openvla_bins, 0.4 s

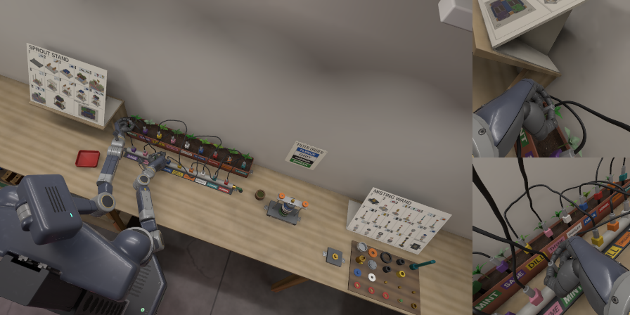R -448 -25 1578, -40 -51 76, 92 -27 29, 1, tips 17 34 106, 18 56 108, 7 45 63, -10 43 55, -22 42 51. L -589 -206 1590, 57 -53 63, 79 57 -23, 1, tips 16 -35 106, 18 -56 109, 6 -45 63, -10 -43 56, -22 -41 51. Base. Camera 1471, 15 -51 -85

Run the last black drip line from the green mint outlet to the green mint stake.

126 136 140 128 134 125 0 128 128 128 128 128 128 128 128 128 128 128 128 128 128 128 126 137 141 134 127 130 0 128 128 128 128 128 128 128 128 128 128 128 128 128 128 128 128 128 128
